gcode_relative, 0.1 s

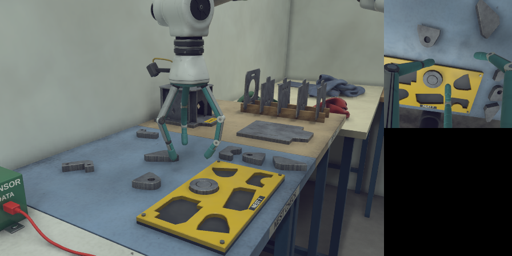R 469 -77 930, 0 1 -100, -41 -91 0, 87, tips 0 -40 199, 60 35 199, -35 20 199. Base. Camera 153 537 1185, 43 -86 -28, -89 -45 0

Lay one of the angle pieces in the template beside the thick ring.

G91 G1 X18.5 Y-15.7 Z2.9 A-0.3 B0.0 C-8.6 S87.2
